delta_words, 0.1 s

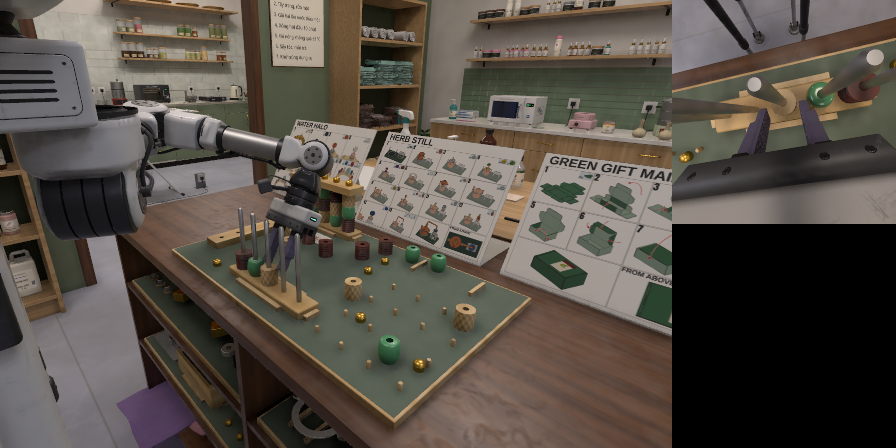R -119 354 708, -36 87 -35, -70 0 72, 39. Base. Camera 431, 0 36 93, 100 -1 0

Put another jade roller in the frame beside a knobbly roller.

R right 36 up 13 away 16 ccw 4 B500500500
